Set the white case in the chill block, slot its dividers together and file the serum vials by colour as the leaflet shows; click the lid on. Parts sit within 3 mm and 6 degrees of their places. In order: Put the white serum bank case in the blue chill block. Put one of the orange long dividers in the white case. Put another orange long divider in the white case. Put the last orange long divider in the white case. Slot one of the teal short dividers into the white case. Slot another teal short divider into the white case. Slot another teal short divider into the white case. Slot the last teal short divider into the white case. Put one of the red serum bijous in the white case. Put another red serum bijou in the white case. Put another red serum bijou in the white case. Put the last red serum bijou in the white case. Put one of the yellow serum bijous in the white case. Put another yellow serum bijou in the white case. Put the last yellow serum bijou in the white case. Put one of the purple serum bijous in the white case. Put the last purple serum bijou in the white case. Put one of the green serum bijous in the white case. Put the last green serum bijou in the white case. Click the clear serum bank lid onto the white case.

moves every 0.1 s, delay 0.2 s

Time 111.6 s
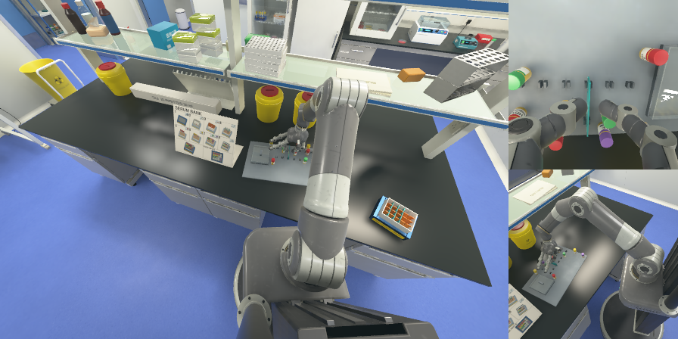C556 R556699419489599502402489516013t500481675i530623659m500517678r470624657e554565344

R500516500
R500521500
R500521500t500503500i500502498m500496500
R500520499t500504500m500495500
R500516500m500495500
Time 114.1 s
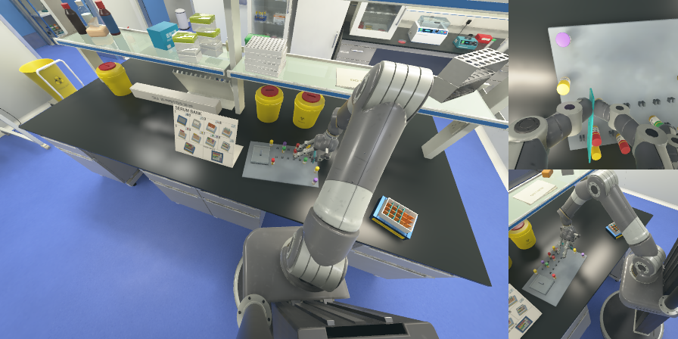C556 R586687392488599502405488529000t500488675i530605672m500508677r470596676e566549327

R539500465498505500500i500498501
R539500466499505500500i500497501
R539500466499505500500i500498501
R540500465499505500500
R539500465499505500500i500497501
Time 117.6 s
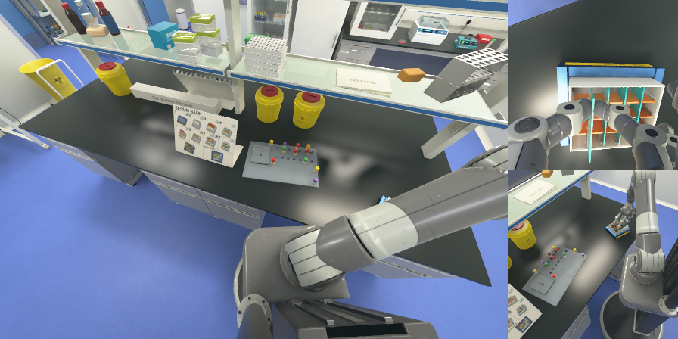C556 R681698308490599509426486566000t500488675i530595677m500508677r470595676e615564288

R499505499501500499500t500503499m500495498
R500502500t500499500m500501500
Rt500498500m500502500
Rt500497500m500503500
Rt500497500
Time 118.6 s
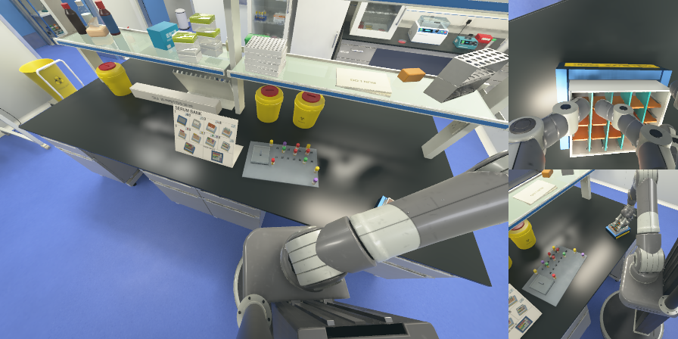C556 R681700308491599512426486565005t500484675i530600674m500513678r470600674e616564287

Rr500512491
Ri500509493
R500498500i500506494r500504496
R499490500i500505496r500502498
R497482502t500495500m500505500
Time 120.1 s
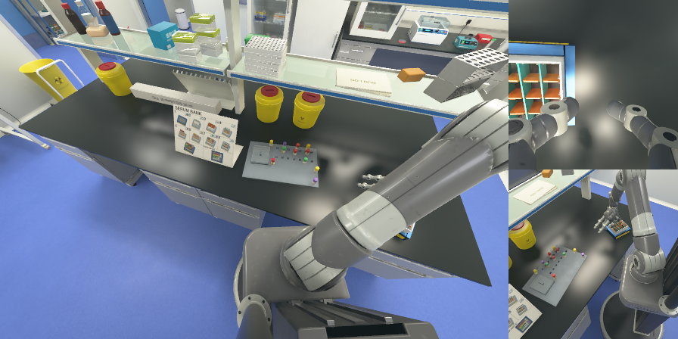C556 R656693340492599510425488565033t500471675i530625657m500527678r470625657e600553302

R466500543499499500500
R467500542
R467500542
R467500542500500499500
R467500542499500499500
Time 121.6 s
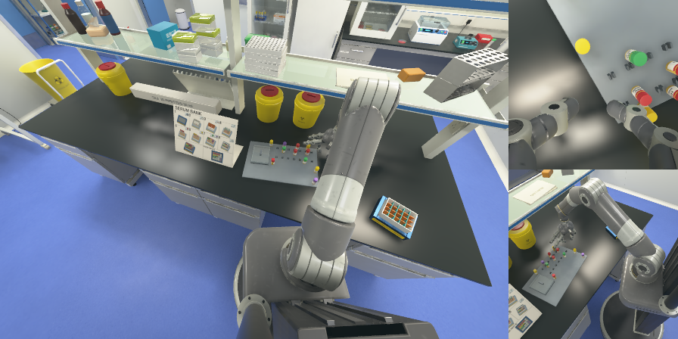C556 R599692412495600505424493565033t500471675i530625657m500527678r470625657e565563340

R474504532499499499500
R482507523
R490509513501500500500
R497507505
hold
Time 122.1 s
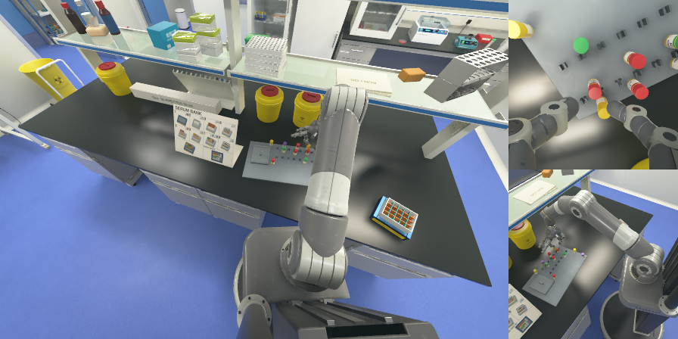C556 R588695427496600503424495564033t500471675i530625657m500527678r470625657e559572347

hold
R500499500
R500501500
R500507500
R500513500
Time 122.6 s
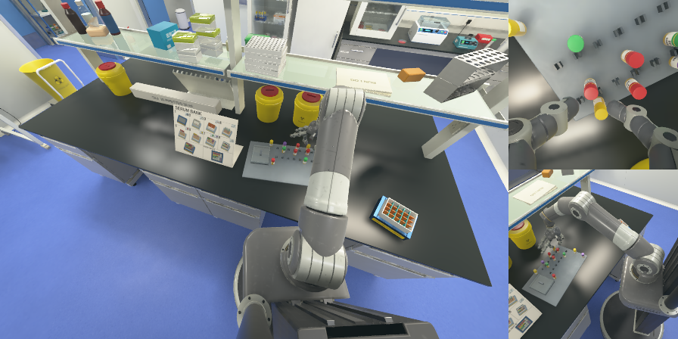C556 R587697428495600504424494565033t500471675i530625657m500527678r470625657e559574348

R500517501
R500520501t500503500m500496500
R500518500t500511500m500490500
R500513500t500502500i500499501m500496499r500498501
R500507499t500501500i500500499m500498500r500500501
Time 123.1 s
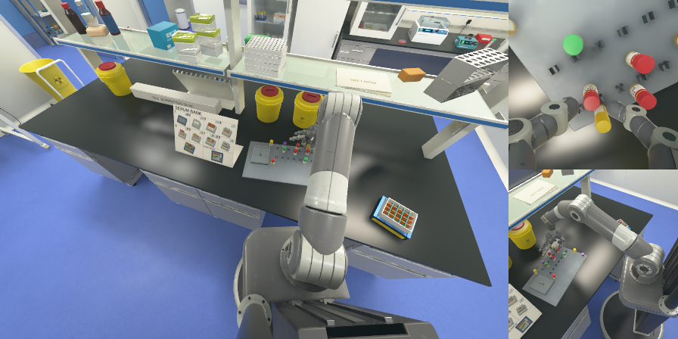C556 R587705428495600504424494565030t500472675i530625657m500525678r470625657e560578350

Rt500504500m500496500
R500500500t500504500m500496500
Ri500503498m500496500
Rt500501500m500497499
Rt500504498i500502498m500492497r500496503
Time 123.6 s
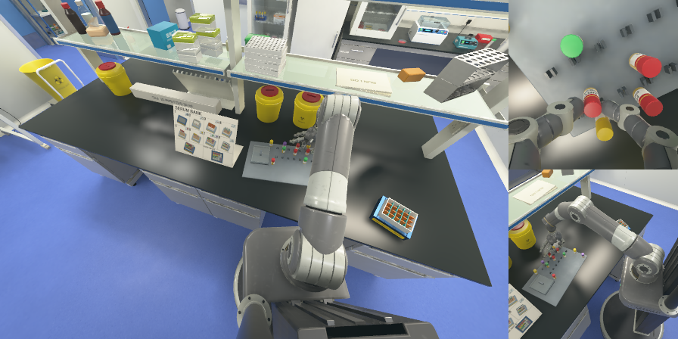C556 R587708428495600504424494565018t500477676i530621661m500519678r470624657e560580351

R500495500t500507497i500494505m500486495r500493506
R500486500t500509497i500493506m500486495r500492506
R500474500i500492506m500486495r500492506
R500464499t500509497i500492506r500492506e493480492
R505462495i500492506r500492505
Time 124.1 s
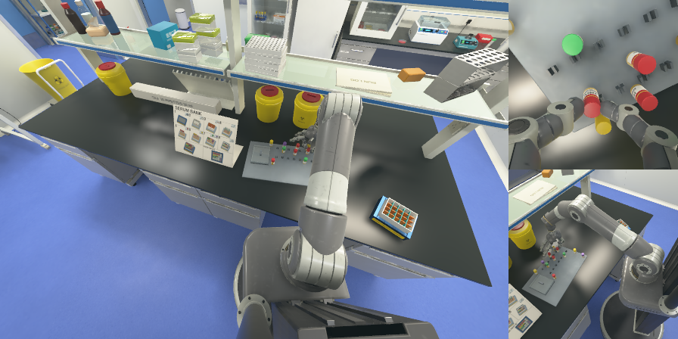C556 R587702428495600504424494564016t500478675i530617664m500517678r470616663e560576349

R514466486i500492505r500492505
R524474476i500492505r500492505
R531484469i500493504r500493504
R534492466i500492504r500493504
R536496465i500493504r500493504
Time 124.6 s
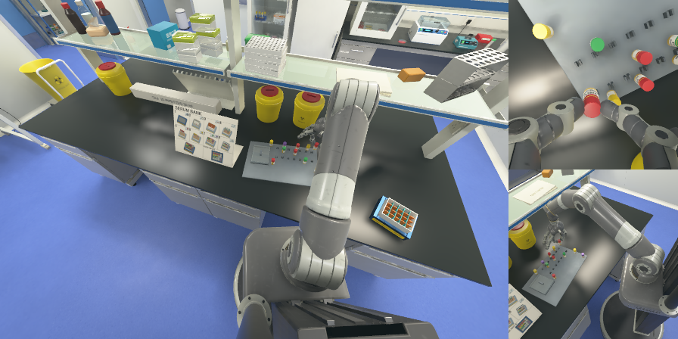C556 R595686420496600505424494564016t500478675i530606671m500517678r470606670e560565343

R537499464
R537500463i500495502r500494503
R537499463
R537500463
R537500463499501500500
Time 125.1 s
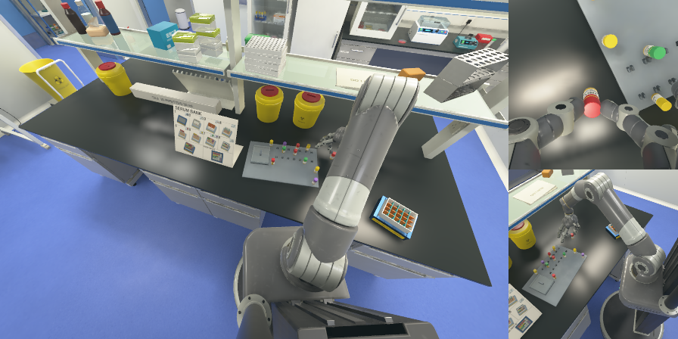C556 R617684398495600504424494564016t500478675i530596676m500517678r470596675e573557331

R537500463i500499501r500499501
R537500463
R537500462e516498486
R537500462
R537499463
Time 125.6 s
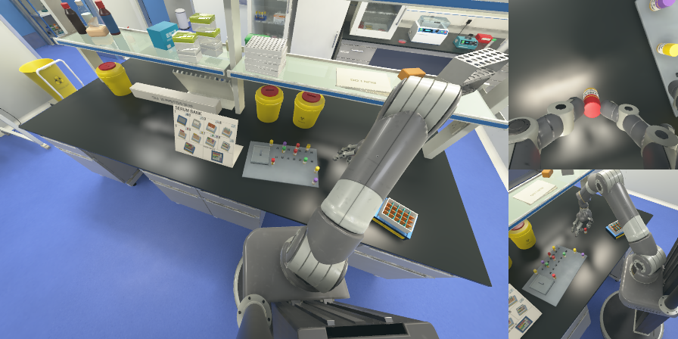C556 R638685377495600504424494565016t500478675i530595677m500517678r470595676e583554323

R537499463
R537500463
R537501463500501500500
R537500463
R537500463
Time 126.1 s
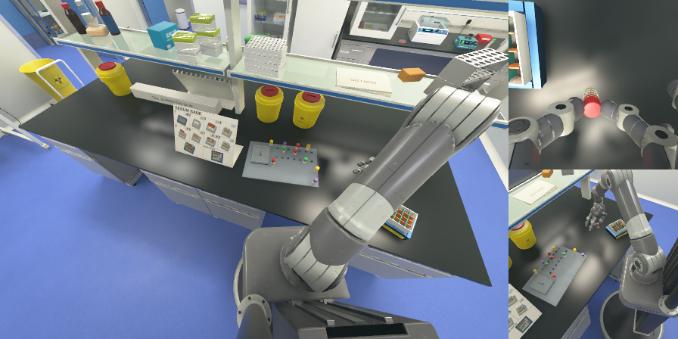C556 R657684358495600504424494565016t500478675i530595677m500517678r470595676e592555315

R536500463
R536500464
R535501465
R533502467
R530504469500501499500
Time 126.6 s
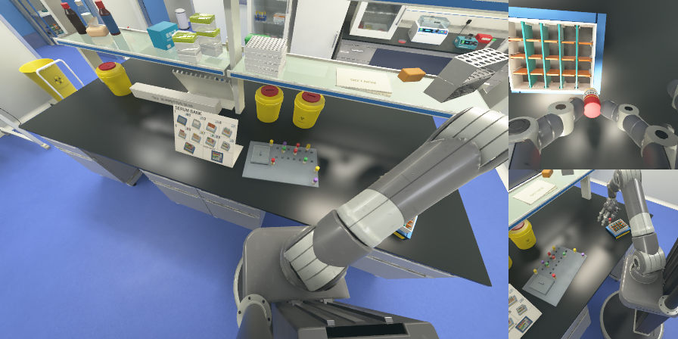C556 R679685336495600504425494566016t500478675i530595677m500517678r470595676e606560304

R525505475
R516508483
R509508491
hold
hold
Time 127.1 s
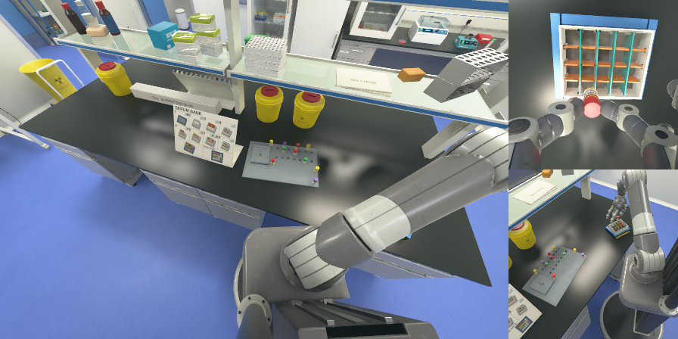C556 R690688324495600504425494566016t500478675i530595677m500517678r470595676e612566299

hold
hold
R500506500502500500500e501502501
R500511500503500500500
R500514500
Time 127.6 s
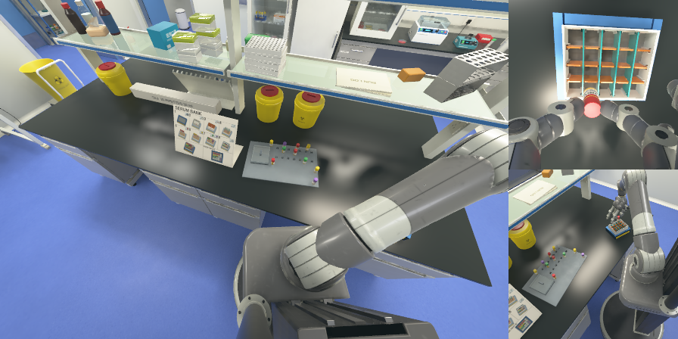C556 R691688324496600505425494566016t500478675i530595677m500517678r470595676e613566299

R500513500
R499513500
R499512500
R500513500
R500512500t500507498m500490497
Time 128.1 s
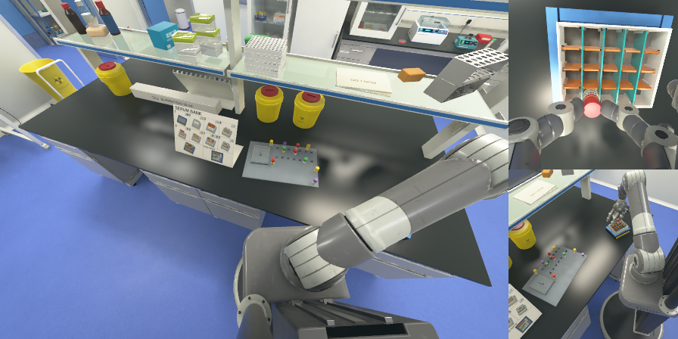C556 R691697324496600507425492566016t500478675i530595677m500517678r470595676e616571299

R500507500t500502499m500497499
Rt500499500m500501500
Rt500498500m500502500
Rt500496500m500503500
Rt500496500m500503500
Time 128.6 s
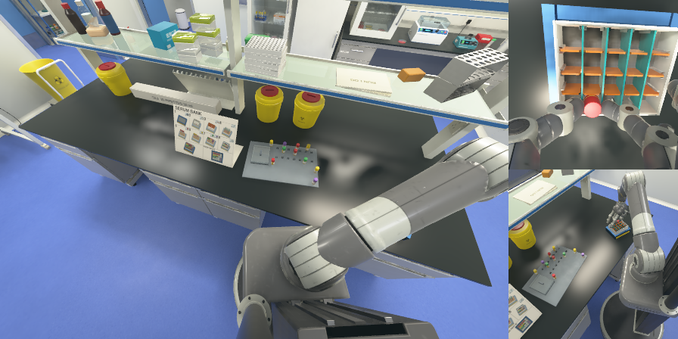C556 R691700324496600507425492566020t500477675i530595677m500520678r470595676e617572299

Ri500502499m500503500r500502499
Rt500499500i500516491m500503500r500516492
Ri500522487m500503500r500519489
Ri500522486r500516490
Ri500515489r500511492
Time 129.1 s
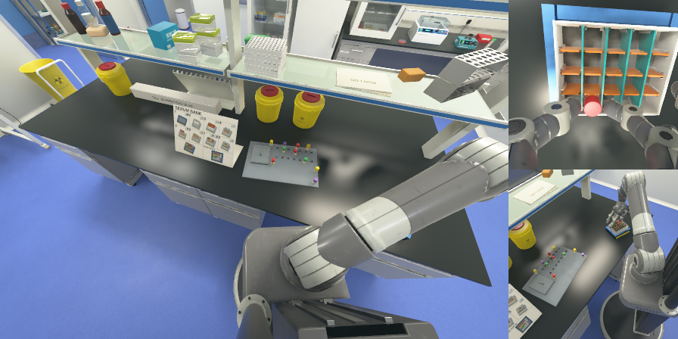C556 R691700324496600507425492566027t500473676i530607670m500524678r470607671e617572299

Rt500499500i500509492r500512490
Ri500506495r500510492
R500498500
R500490500i500502498
R497483502t500498500m500502500r500501499
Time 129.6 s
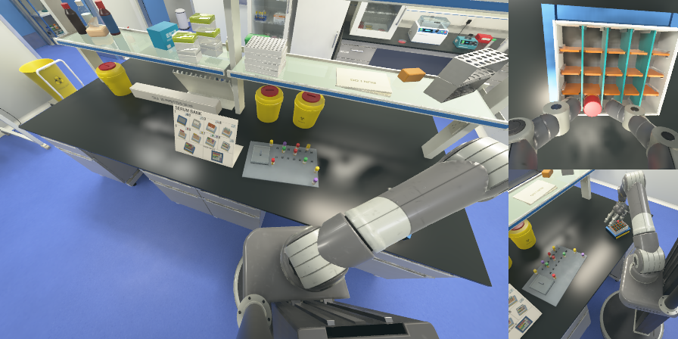C556 R691700324496600507425492566029t500473676i530624658m500525678r470623659e617572299

R485483512
R472488523500499500500
R465493530
R462497532
R461499533
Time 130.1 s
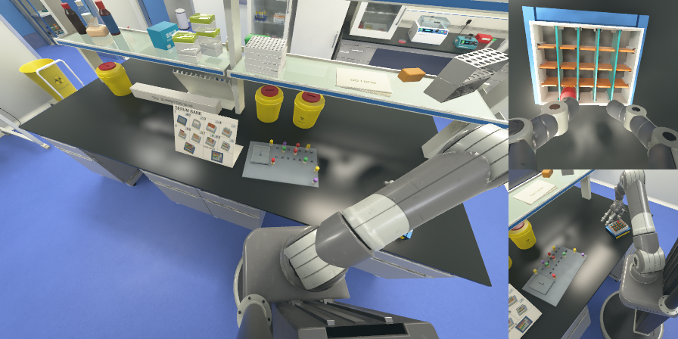C556 R683693331496600507425493565032t500471676i530624657m500527678r470624657e611565301

R460500533
R459500534
R459500534
R460499534499500501500
R460499534e476495520
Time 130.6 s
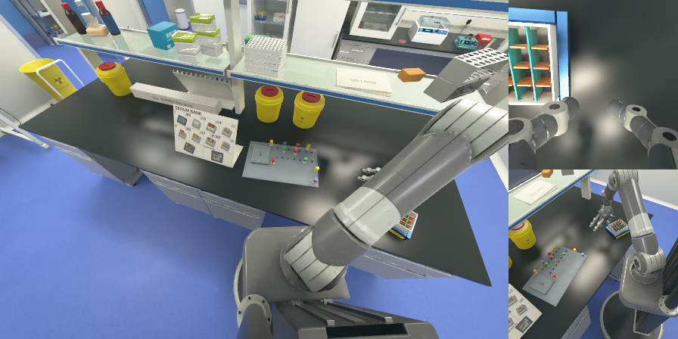C556 R660693350496600507425493565033t500471676i530624657m500527678r470624657e600558310

R459500534
R459500534500499500500
R460500533
R459500534
R459500534
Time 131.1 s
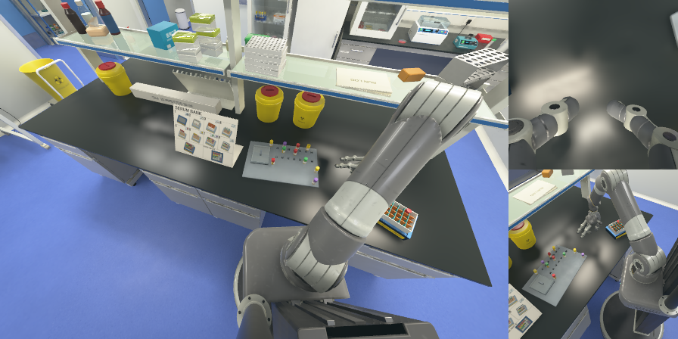C556 R638692369496600506424493565033t500471676i530624657m500527678r470624657e587554320

R460499534
R460500534499500500500
R459500534
R459500534500499501500
R460500533
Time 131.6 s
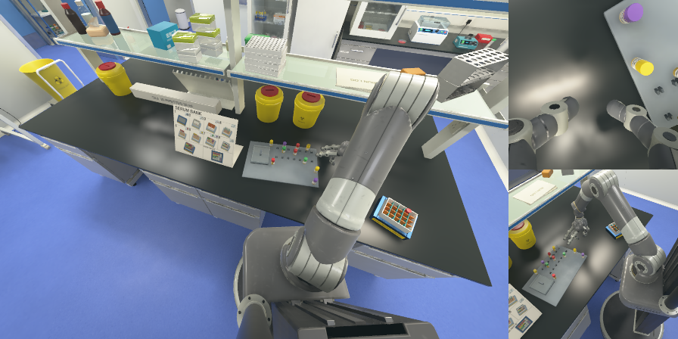C556 R615692388496600505424494565033t500471676i530624657m500527678r470624657e574554328

R460500533e475507517
R459500534500500500500e474508517
R459500534
R461500533
R462500532500499500500
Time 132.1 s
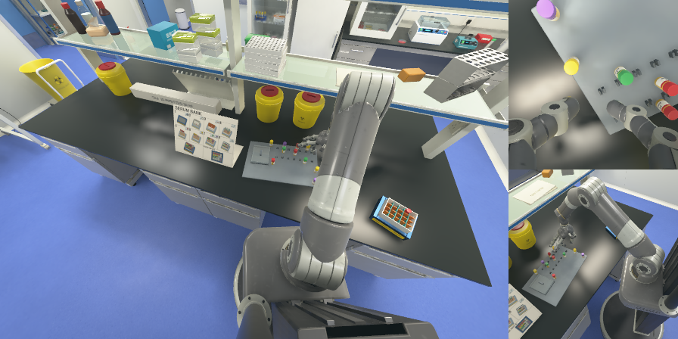C556 R590693408495600504424494565033t500471676i530624657m500527678r470624657e559559339

R462501531
R465503529
R469505526500500500500
R478508518
R487509510
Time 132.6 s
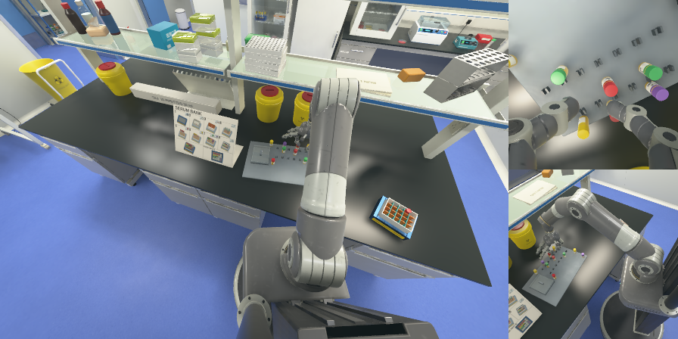C556 R572693423496600504424494564033t500471676i530624657m500527678r470624657e550565345

R495506504
hold
hold
hold
hold
R501507500
